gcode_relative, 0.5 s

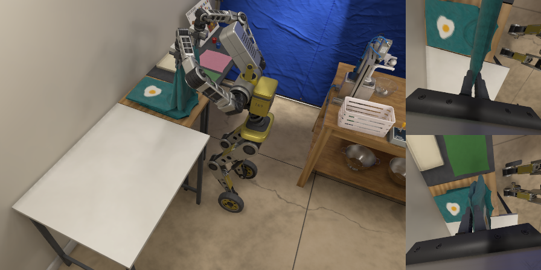R 428 -113 396, 14 0 -99, -99 0 -14, 6. L 428 132 395, 14 0 -99, -99 0 -14, 7. Base. Camera -258 1431 1385, 25 -64 -73, -91 -40 4

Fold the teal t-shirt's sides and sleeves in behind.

T1 G91 G1 X-47.1 Y-5.4 Z24.1
T2 G91 G1 X-47.3 Y-4.7 Z24.6 A0.0 B0.0 C0.0 S6.6
